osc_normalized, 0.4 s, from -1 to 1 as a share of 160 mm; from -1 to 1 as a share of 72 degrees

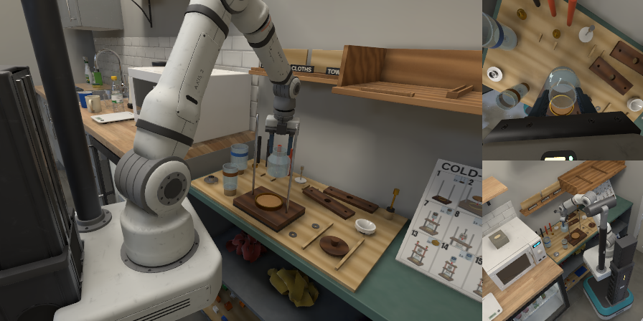R 523 216 195, 5 7 -100, 77 -64 0, 51. Base. Camera -2 -472 520, 43 81 -40, 89 -46 4

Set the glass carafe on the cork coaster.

[-0.332, -0.380, -0.065, -0.024, 0.019, 0.073, 0.28, 0.000, 0.000, 0.000]
